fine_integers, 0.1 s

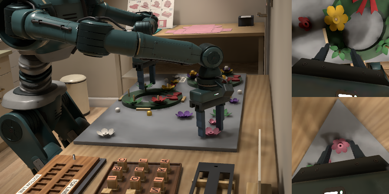R 597 -245 29, 0 0 -100, -63 -78 0, 60. L 321 140 54, 0 1 -100, -33 -94 0, 66. Base. Camera 702 -1291 453, -25 92 -29, 97 24 -7
59742,-24491,2948,-29594,10498,-38,5964,32076,13999,5392,-30923,5219,49,6643,0,0,0

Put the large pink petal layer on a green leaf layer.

59742,-24522,2883,-29571,10549,-41,5665,32103,14007,4328,-30934,5216,36,6621,-12,-5,0
